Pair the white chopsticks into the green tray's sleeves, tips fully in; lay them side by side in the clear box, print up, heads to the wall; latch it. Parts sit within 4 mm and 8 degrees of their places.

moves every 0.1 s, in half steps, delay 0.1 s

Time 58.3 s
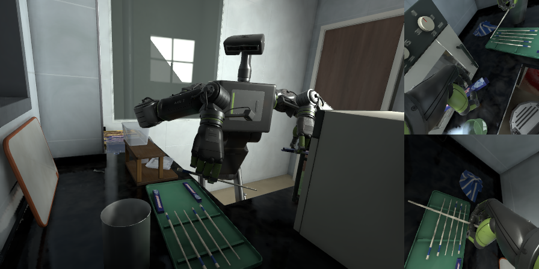C514 R509559371486598517504517402000t518537606i520553608m506545563r490543556l478542551e456528433 L592554429486599506513496599008t519470607i518438608m506456567r490458559l479459554e667540471

Re490460499
Re492460499 L500500502502500500500
Re492462501 L500498502
R500498504e496474500
Re498486500
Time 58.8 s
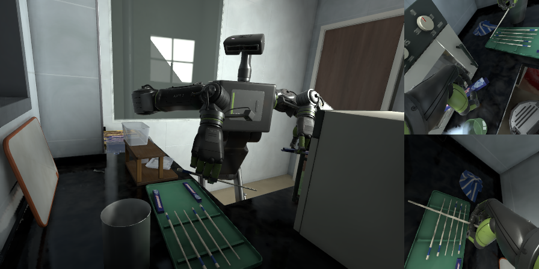C514 R509559371486598516504517402000t518537606i520553608m506545563r490543556l478542551e453517433 L592554429486599507513495599008t519470607i518438608m506456567r490458559l479459554e667540470

hold
hold
hold
hold
B499499494
B495497480
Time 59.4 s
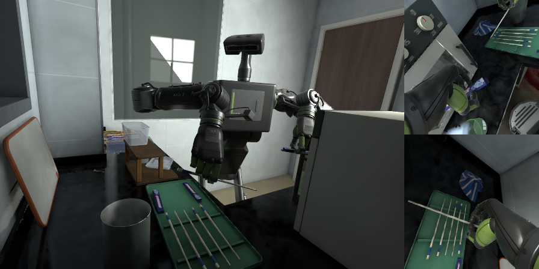C514 R509559371486598516504517402000t518537606i520553608m506545563r490543556l478542551e451515434 L591554429486599507513495599008t519470607i518438608m506456567r490458559l479459554e667540470

Lt499498499 B489495463
Rt502507497 L495496507 B485493449
B483491442
B483491442
B485493450
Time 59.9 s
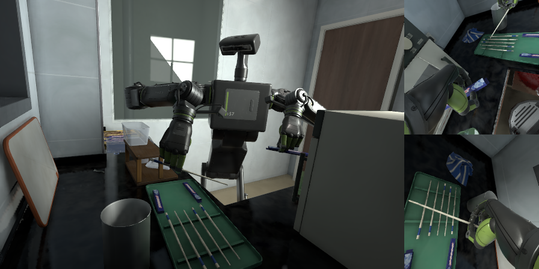C514 R484559385488598518489517402000t518537606i520553608m506545563r490543556l478542551e437515454 L574554430487599509527495596008t518470607i518438608m506456567r490458559l479459554e655540459

R504500498 B490495463
B495498481
hold
hold
hold
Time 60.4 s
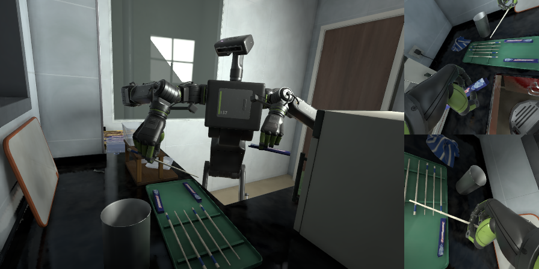C514 R467560397491598519478517404000t518537606i520553608m506545563r490543556l478542551e428515472 L562554432488599511538495592008t518470607i518438608m506456567r490458559l479459554e646540453

R499496506500502500500
R499496506
hold
hold
hold
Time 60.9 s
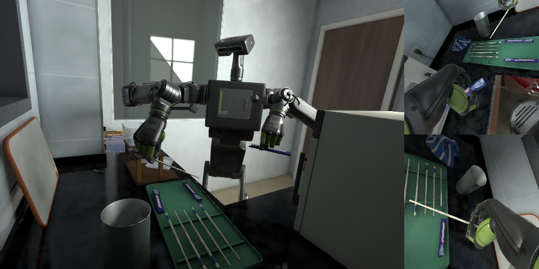C514 R467559397491598520478517404000t518537606i520553608m506545563r490543556l478542551e428515472 L562554432488599511538495592008t518470607i518438608m506456567r490458559l479459554e645540452

R524508499 L475516472492492499500
R542518500 L448536445484482498500
R540522500 L437544434479480496500
R528518499 L437542432479480496500t499497498i501504498m500500499r500500499
R516508500 L437540434479478496500t499496498i501505498m500500498l500500499
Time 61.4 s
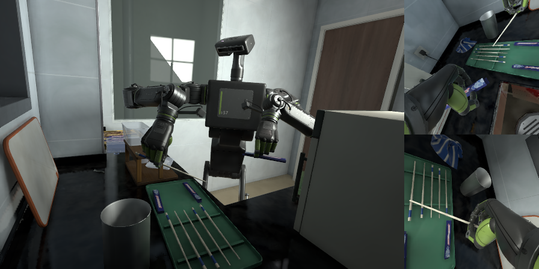C514 R473563397491598520478517404000t518537606i520553608m506545563r490543556l478542551e431517469 L553560422489599500529503596008t518470607i518438608m506456567r490458559l479459554e635544448

L437542436477478496500t499495497r500500498l500499498
R502498504 L439542436478480498500t500495497i501506497m500499498r500499498
L439542434478480498500t500494497i501507497m500499498r500499498e426514488
L441540438479480496500l500500499e427508490
L448532447482484498500
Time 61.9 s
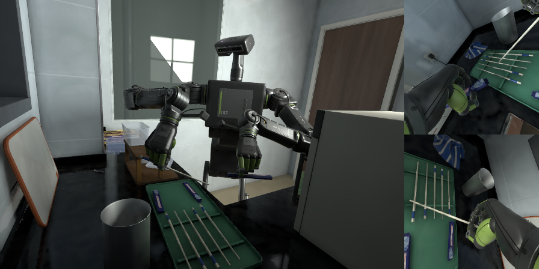C514 R475565397491598520478517404000t518537606i520553608m506545563r490543556l478542551e432518468 L534573400495598479509521597008t518470606i518437608m507455564r490457557l478458552e611550443

L466520463486488499500m500500499
L484512482
L495504494496498500500t500495498i501506497
Lt500498499i501504498
L502498502m500501502r500500501l501500501
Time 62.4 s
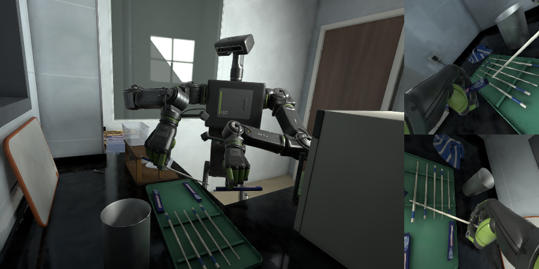C514 R475565397491598520478517404000t518537606i520553608m506545563r490543556l478542551e432517468 L527577393498596471502529596008t518470607i518437608m507455563r490457556l478459551e605551443

Lm500501503r500501502l501501502
Lm500501503
Lm500500502
hold
hold
L504498502
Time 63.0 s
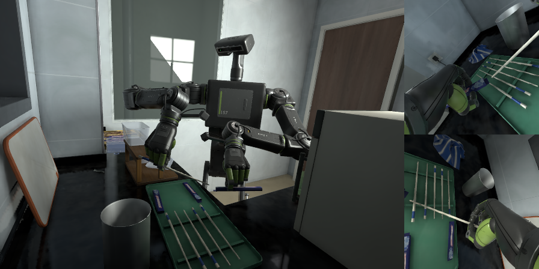C514 R475565397491598520478517404000t518537606i520553608m506545563r490543556l478542551e432517468 L527577393498596471502529596008t518470607i518437608m507456566r490458558l479460553e605551443

L506498501
hold
hold
hold
R504496483501494492500 L502492502499500514500
R507494467502488484500 L502488502499500530500
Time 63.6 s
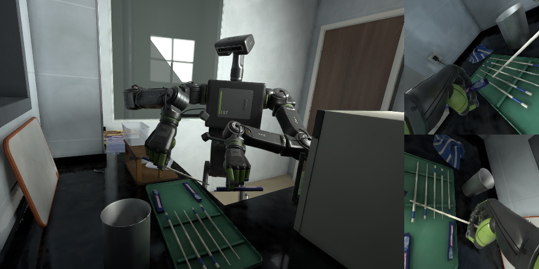C514 R475565396492598520478518404000t518537606i520553608m506545563r490543556l478542551e432518467 L528577393497596471501529596008t518470607i518437608m507456566r490458558l479460553e606552443

R506494477501492486500 L504488502500500536500
R505496493 L506490501499500532500
R502496502500500500500 L504492502500500520500
hold
R500498502
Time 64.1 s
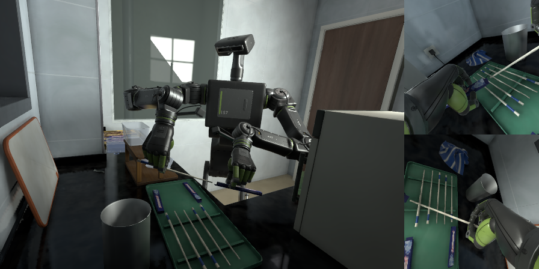C514 R476564392498598521485520403000t518537607i520553608m506545563r490543556l478542551e433518467 L528575393473592471494529596008t518470607i518437608m507456566r490458558l479460553e613556447

hold
hold
hold
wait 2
R508498501
R516500502
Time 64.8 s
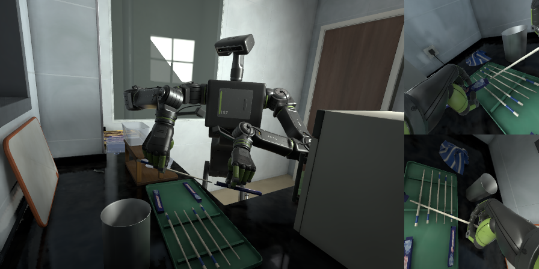C514 R476564392498598521485520403000t518537607i520553608m506545563r490543556l478542551e433518467 L527575393473592471494529596008t518470607i518437608m507456566r490458558l479460553e613556447

R522502502
R524504501
R526504501
R530504503500500498500
R534508500500498496500
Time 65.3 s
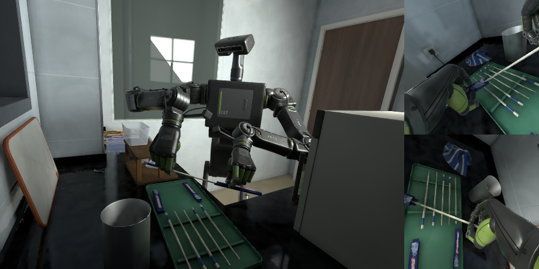C514 R482566392498598521485520403000t518537607i520553608m506545563r490543556l478542551e435519464 L527575393473592471494529596008t518470607i518437608m507456566r490458558l479460553e613556447

R538512500501498492500
R542514500501498494500
R548512501500498496500e520502482
R550508501e524502479 Le502494496
R553506503e530506477
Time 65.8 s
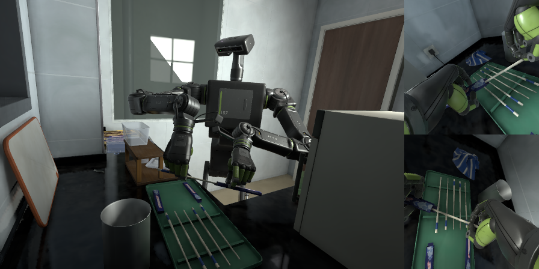C514 R493569392503598521487521403000t518537607i520553608m506545563r490543556l478542551e440521461 L527575393473592471494528596008t518470607i518437608m507456566r490458558l479460553e613556447

R553508503
R548508501
R530502503500500498500
R510498503
hold
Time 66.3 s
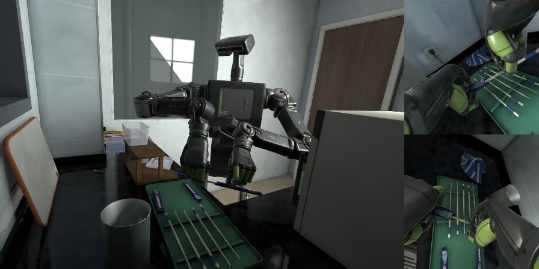C514 R504571392504598521487521403000t518537607i520553608m506545563r490543556l478542551e447523456 L528575393473592471494529596008t518470607i518437608m507456566r490458558l479460553e613555446

hold
hold
hold
Rt501503498i500497498
Rt499500500i500499500
Rt500498500i500502500
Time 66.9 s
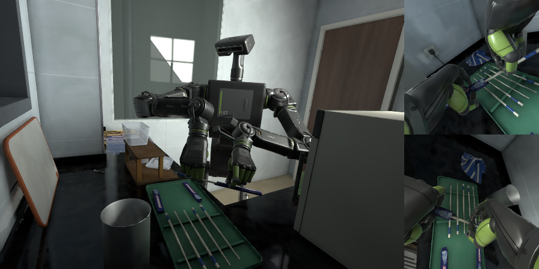C514 R504571392504598521488521403000t518537606i520553608m506545563r490543556l478542551e446523456 L528575393473592471494529596008t518470607i518437608m507456566r490458558l479460553e613555446

Rt500495500i500505500
Rt500492501i499510500m500499503r500499502l500499501
Rt500496500m500499507r500497503l501497503
Ri498505500m500498507r500498506l500498505
Rm500500507r500499504l500499503
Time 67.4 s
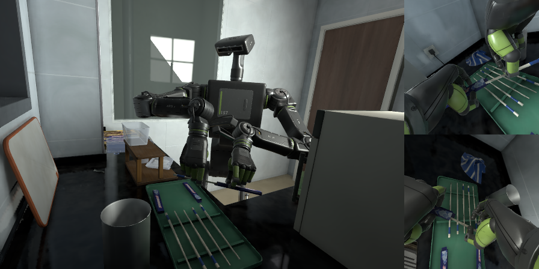C514 R504571392504598521488521403007t518531607i519562608m506544569r490540559l479539554e446523456 L528575393473592471494529596008t518470607i518437608m507456566r490458558l479460553e613555446

Rm500500505r500500503l500500502
Rr500500502l501500502
Ri500500499r500500502
Rr500500502
R502490500r500500502l500500502
R500474496r500500502
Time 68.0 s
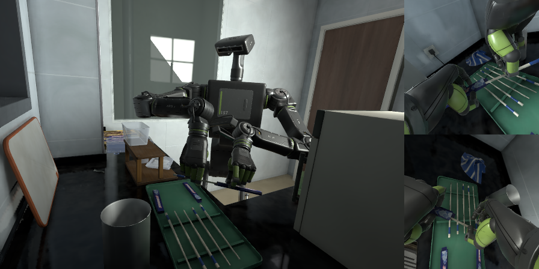C514 R504571392504598521488521403007t518531606i518563608m506543574r490540563l479539557e446523456 L527575393473592471494529596008t518470607i518437608m507456566r490458558l479460553e613555446

R485464495r500500502l500500502
R461464496
R441468498
R432474499
R428478500
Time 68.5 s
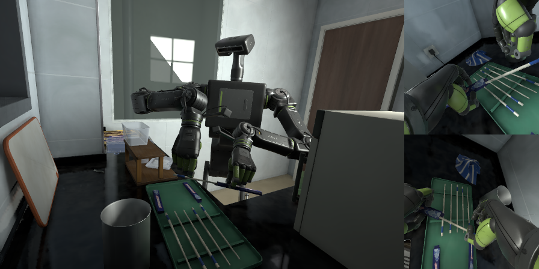C514 R495563390504598521487521403007t518531606i518563608m506543574r490540566l479539559e441519460 L528575393473592471494529596008t518470607i518437608m507456566r490458558l479460553e613555446

R426480502e467486528
R426484502e467484530 L503480488501496512500
R426484502 L506448465503494532500
R456502505492510505500 L511426451507492546500
R517536512481528510500 L510422447509490549500
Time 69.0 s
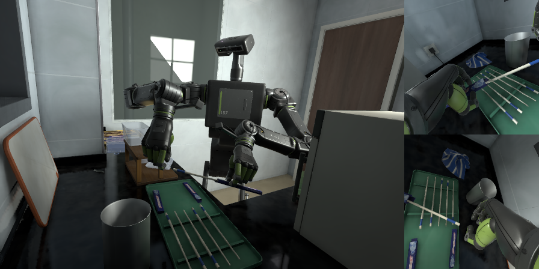C514 R475559390504598521488521403007t518531606i518563608m506543574r490540566l479539559e433516467 L527570389464589471489527596008t518470607i518437608m507456566r490458558l479460553e614555446

R562560518473540515500 L512420444507490552500m500500501r500500501l500500501e510492497
R576564518469544515500 L512422444503488552500e506494497
R580564514469546513500 L509422447501486552500e496500498
R575562506473548511500 L505424449499486552500e484506500
R576562500475550511500 L505424449497484553500t500497499m500500499r500500499l500500499e478508500
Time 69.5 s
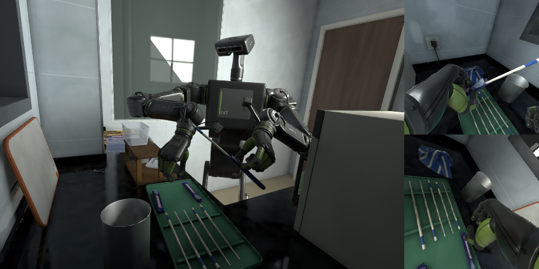C514 R490576392495600495450493414007t518531606i518563608m506544574r490540566l479539559e444528459 L528545372427560469468509594008t518470607i518437608m506456567r490458559l478460554e615554446

R576558492479550508500 L507426449497482551500t500498499e470508499
R579558488483552506500 L504440461498486540500t500497499e472506499
R579558484485554506500 L502470484t500496498i501505497m500500499r500500499
R565554487486544503500 L502492498498498504500t500497498i501504498m500500498l500499499
R542550494492528503500 Lt500498499m500500499l501499500
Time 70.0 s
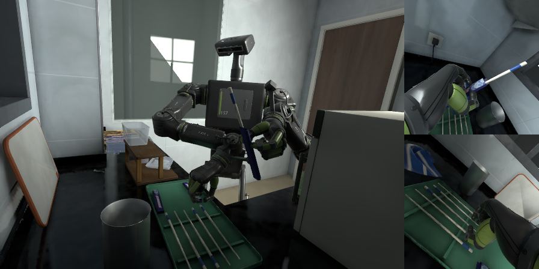C514 R508591389483597484419477446007t518531606i518563608m506544574r490540566l479539559e471540450 L529531362415534460457498590008t518470607i518437608m507456566r490458558l478460553e610555445

R518538498496514500500 Li500503499m500500501
R506524501498506500500 L496496504r500500501l501500501
R502510502498502500500 Ll500501501
hold
hold
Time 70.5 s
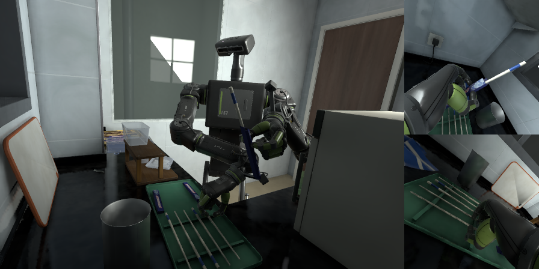C514 R514600388479596482412474460007t518531606i518563608m506544574r490540566l479539559e484546450 L529530362415534460457498590008t518470607i518437608m507456566r490458559l479459553e610555445

hold
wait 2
R496498500 L496498504
hold
L496498502
hold
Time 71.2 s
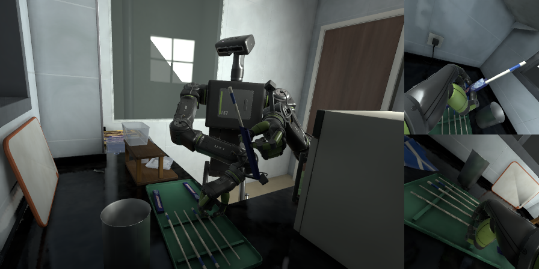C514 R514600388480596482412474459007t518531606i518563608m506544574r490540566l479539559e484546450 L529531362415534460457498590008t518470607i518437608m507456566r490458559l478460554e610555445

hold
hold
R497504508500502500500
R493510513
R495512509
R496512504
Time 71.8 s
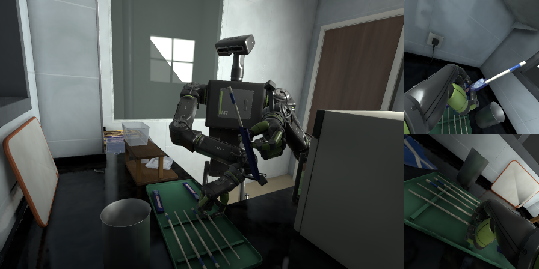C514 R513602389480596482412474460007t518531606i518563608m506544574r490540566l479539559e483547451 L529531362415534460457498590008t518470607i518437608m507456566r490458559l478460554e610555445

R498512502
R500510502
Rt499500500
hold
R498504504500500500500
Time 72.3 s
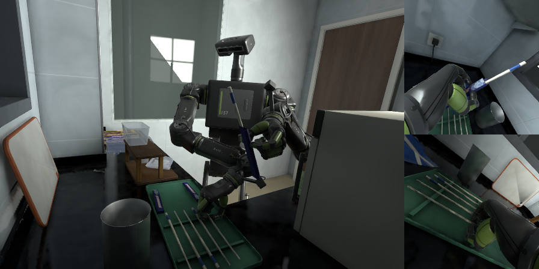C514 R513604389480596482412474460006t518532606i518563608m506544574r490540566l479539559e484548451 L529530362415534460457498590008t518470607i518437608m507456566r490458559l478460554e610555445

hold
Rt499504500i500495500
R498500504
R498496502
R496496502t500503500i501495500
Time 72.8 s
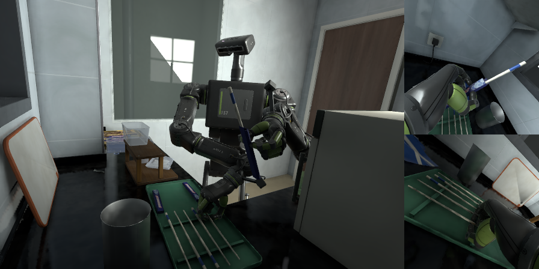C514 R513604389480596482412475460001t518535606i518558608m506543574r490540566l479539559e484548451 L529531362415534460457498590008t518470607i518437608m507456566r490458559l478460554e610555445

Ri501495500
hold
Rt500498499i500500499
Rt500501498i500498498m500500499r500500499l500500499
Rt500503497i501496497m500500497r500500497l501500497
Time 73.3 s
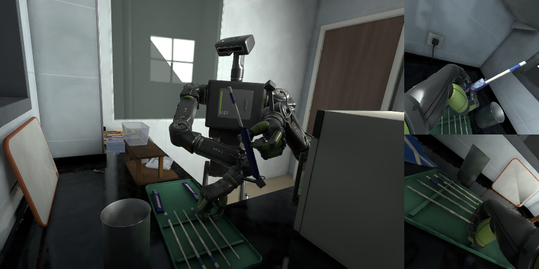C514 R513603389480596482412474460000t518536606i519555608m506544574r490540566l479539559e484548451 L529531362415534460457498590008t518470607i518437608m507456566r490458559l478460554e610555445

hold
Rt500504499i501496499m500500497r500500497
Rt500502500i500498500m500500497r500500497l500500498
Rt500501500m500500497l500500498
Rm500500497r500501497l500500498
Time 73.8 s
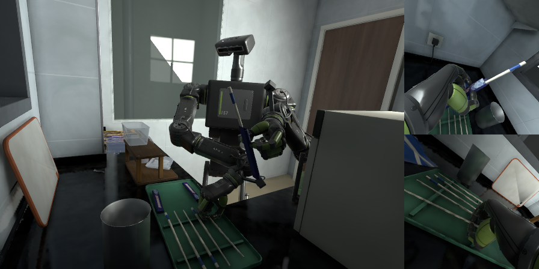C514 R513604389480596482412474460000t518537605i519554608m506544569r490540562l479539556e484548451 L529531362415534460457498590008t518470607i518437608m507456566r490458559l478460554e610555445

R500494502l500501498
R498482504494498497500t500502500l500501499
R494468505491494495500e468486497
R469446507497480494500e428470500
R445426512505466493500e390456507
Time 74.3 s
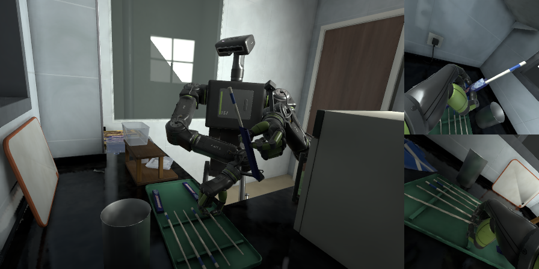C514 R512599390483596478413475457000t518536606i519554608m507544567r490541559l479540554e480546451 L529531362415534460457498590008t518470607i518437608m507456566r490458559l478460554e610555445

R431416513511460493500t500503499i500497499r500501500e377446519
R431414513512458495500t500504498i500496498e384442528 L499502508500500496500
R437412513514458497500m500501498r499501499l500501499e395438535 L509520531499510476500
R443414510516460496500t501505498r499501498l500501498e413442537 L520540556499520456500
R450408505520462498500i501495497m500501497e431438533 L525548568499522448500t499497498i501504498
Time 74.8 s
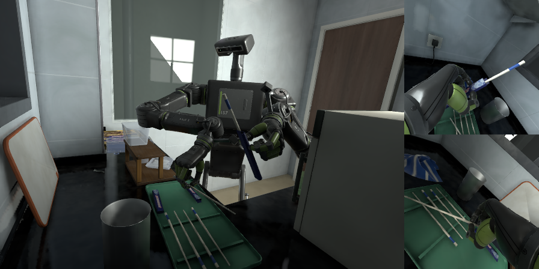C514 R493574393496599486437487423000t518537606i519553608m507544565r490542558l478541553e445529459 L530536368419548466464506593008t518470607i518437608m507456566r490458559l478460554e616553446

R456406505522464500500r500501498e450436525 L522554572498522446500
R462400500524466503500t501503499i501496498 L520556574496522442500t500496498i501505498m500500499r499500499l500499499
R466400500527466505500t500502499i500498499 L520558574492520443500m500500498r499499498
R470400497529468505500m500500502r500500501l500500501 L520558574490518443500t500495497i501506497m500500497l500499498
R474406497529470505500r500499502 L517558571488516445500t500494497i501507497r500499498e518488500
